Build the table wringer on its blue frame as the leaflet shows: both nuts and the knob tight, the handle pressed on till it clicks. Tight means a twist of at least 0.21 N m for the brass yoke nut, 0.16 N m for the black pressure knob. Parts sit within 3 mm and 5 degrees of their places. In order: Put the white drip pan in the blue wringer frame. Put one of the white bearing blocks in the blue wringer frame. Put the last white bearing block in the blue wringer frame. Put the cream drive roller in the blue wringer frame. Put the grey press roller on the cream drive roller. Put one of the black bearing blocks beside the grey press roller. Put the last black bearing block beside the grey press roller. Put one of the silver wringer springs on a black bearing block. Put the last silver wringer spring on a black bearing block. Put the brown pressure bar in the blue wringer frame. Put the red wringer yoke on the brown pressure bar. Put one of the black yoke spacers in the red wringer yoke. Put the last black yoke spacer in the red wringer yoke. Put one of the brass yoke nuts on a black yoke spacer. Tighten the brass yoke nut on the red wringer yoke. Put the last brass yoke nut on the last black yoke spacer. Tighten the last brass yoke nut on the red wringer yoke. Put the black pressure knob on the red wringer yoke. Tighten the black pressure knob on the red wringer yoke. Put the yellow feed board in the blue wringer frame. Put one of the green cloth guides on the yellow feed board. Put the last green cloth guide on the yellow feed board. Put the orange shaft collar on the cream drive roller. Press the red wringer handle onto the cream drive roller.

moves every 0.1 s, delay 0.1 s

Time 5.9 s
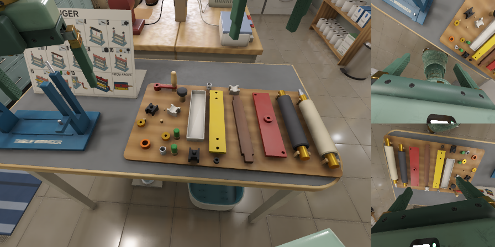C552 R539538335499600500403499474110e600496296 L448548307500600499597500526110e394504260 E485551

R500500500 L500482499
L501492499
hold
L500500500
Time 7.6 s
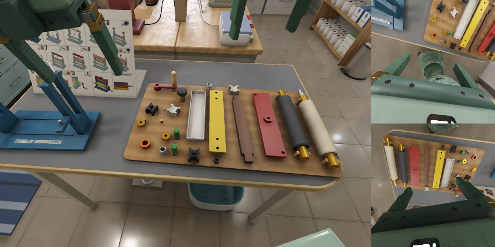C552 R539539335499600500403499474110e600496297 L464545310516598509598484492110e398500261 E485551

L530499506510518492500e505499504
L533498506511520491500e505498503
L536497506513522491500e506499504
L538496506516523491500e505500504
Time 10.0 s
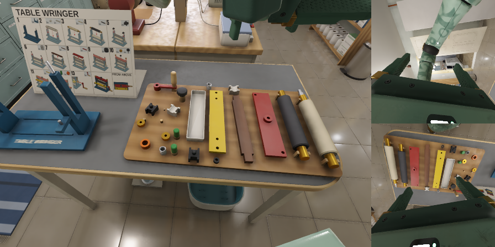C552 R539538335499600500403500474110e600496296 L550503291599497487509587549110e427497275 E485551

L508513481541516500500e516502505
L506521483540516502500e516504506
L503525485541517502500e515502504
L500526484543520501500e515501503
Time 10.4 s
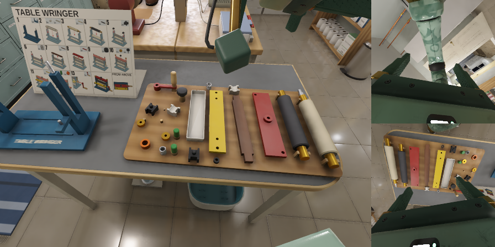C552 R539538335499600500403500474110e600496297 L553511284593514465526542587110e434498278 E485551

L496528485542522502500e514502503
L493531490541522503500e513501502
L491533497539522503500e513501502
L490532503537522504500e513502502
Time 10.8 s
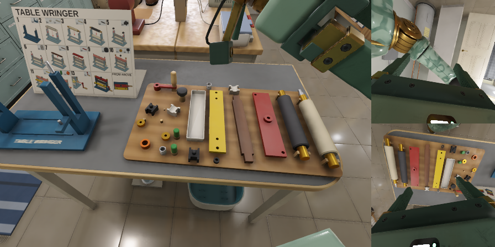C552 R539539335499600500403500474110e600496297 L550525280578543454556486582110e440499279 E485551

L489532508535521506500e513501501
L488530513532519507500e513501501
L486527518530518508500e512501501
L486524521528518509500e512501500
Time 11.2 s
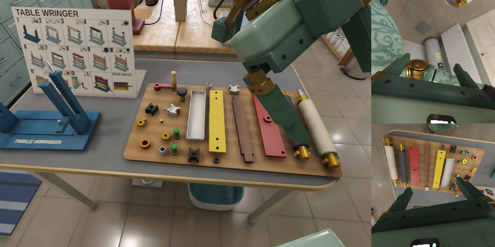C552 R539538335499600500403500474110e600496297 L545538286559572462579459546110e445500280 E485551

L486521523526517510500e512501500
L486518524524515510500e511500500
L486513525522513510500e509499499
L486510524520512511500e509502500
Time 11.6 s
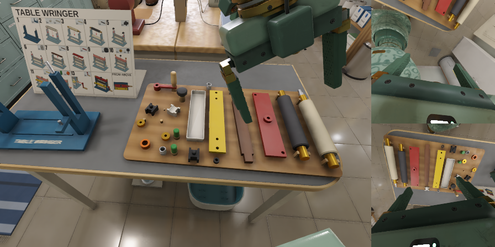C552 R539539335499600500403499474110e600496297 L538546296540590480592461510110e449501280 E485551

L487508524518511511500e508501499
L488506524517510510500e509499499
L488503522515508510500e507500499
L489501519513507509500e507501500
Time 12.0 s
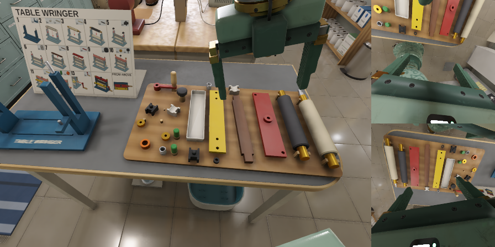C552 R539538335499600500403499474110e600496297 L533549307523597499596477487110e453502280 E485551

L490500518511506508500e506501500
L491499516510505508500e506501500
L493498514509504507500e506501500
L494498511507503506500e504500499
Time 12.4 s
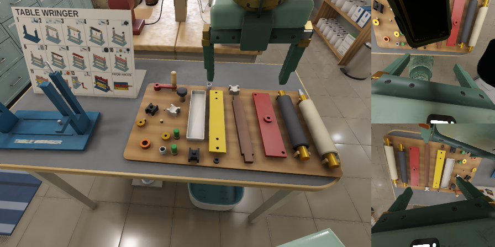C552 R539538335499600500403499474110e600496297 L529549315512598513597491476110e455503280 E485551

L494498509505503505500e504499499
L495498507504502504500e502501500
L497498505504501503500e501501500
L498499503
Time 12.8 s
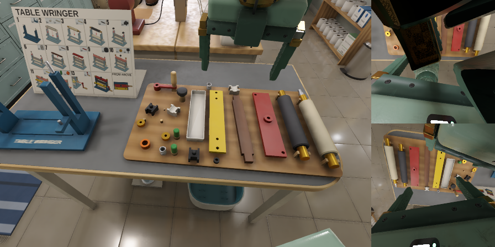C552 R539538335499600500403499474110e600496297 L527549318507598519596499472110e456503280 E485551

L499499501501500501500
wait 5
L500499499
hold
hold
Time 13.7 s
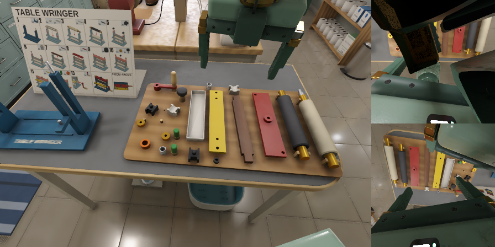C552 R539538335499600500403499474110e600496297 L526548318506598520596500472110e457502280 E485551

R511503504500507500500 L498504497500492500460
R524507509500515500500 L495509494499482500460
R533509513500520500500 L493513492498475500465
R538511516500523500500 L492516490498470500500
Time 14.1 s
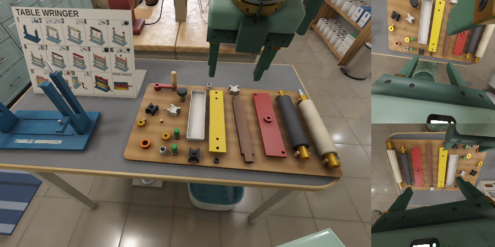C552 R548541339499600500400499494110e605499295 L524552316501598519600500496065e456503280 E485551

R540512517500525499500 L492518490498466500500
R542512517500526499500 L492520490498463500500
R543512517500526499500 L493522490498462499500e500516507
R543513518500526499500 L494522491498462498500
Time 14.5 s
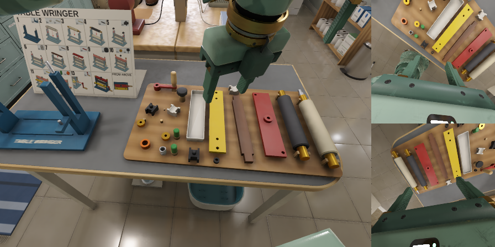C552 R567547347499600500405499533110e612505292 L521561312492599514587500550063e456508282 E485551

R541513518501525499500 L495522493498463498500
R539511516501524499500 L495523494498463498500
R534509514500521499500 L497523495499462498500
R527508511500517499500 L499523497499462498500
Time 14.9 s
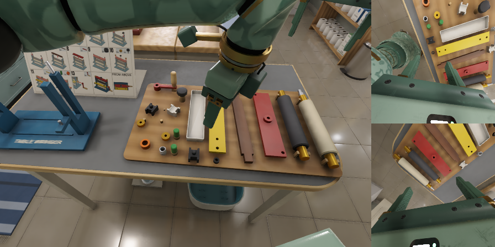C552 R584552354500600500424500564110e616510291 L519572310490599506545500589063e455516285 E485551

R515505506501510499500 L500523499499462497500
R504501502 L501523501500463497500
R499499500500500500500 L503522502501463498500
L505522504501462497500e502527504
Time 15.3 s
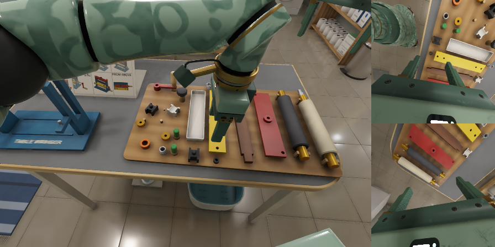C552 R588554356500600500430500571110e617511291 L520582310492600499488500599063e456525287 E485551

L506522506501462497500
L506522507501463498500
L507520507502463498500
L507520508503463498500
